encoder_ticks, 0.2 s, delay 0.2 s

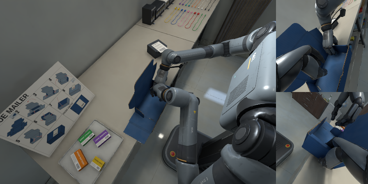R joints 15 43 -38 114 70 -68 -47, 432 -91 817, 0 1 -100, -2 100 1, 4, tips 17 40 122, 25 60 122, 6 61 123, -14 61 121. L joints 4 39 -52 140 3 -72 31, 392 34 917, 11 -1 -99, -80 59 -10, 21, tips 17 -28 124, 25 -65 125, 6 -65 125, -14 -66 121. Torso joints 695. Base. Camera 271 418 1565, 31 -45 -84, -85 -52 -4
2219,2538,1617,3341,2846,1273,1509,4,17,40,122,25,60,122,6,61,123,-14,61,121,2098,2495,1455,3637,2085,1229,2399,21,17,-28,124,25,-65,125,6,-65,125,-14,-66,121,695,0,0,2048

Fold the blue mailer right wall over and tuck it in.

2220,2533,1608,3328,2839,1276,1506,0,19,58,114,24,53,120,6,56,121,-14,59,120,2060,2350,1351,3590,1845,1125,2568,21,17,-27,124,25,-65,125,6,-64,125,-15,-66,121,694,0,0,2048
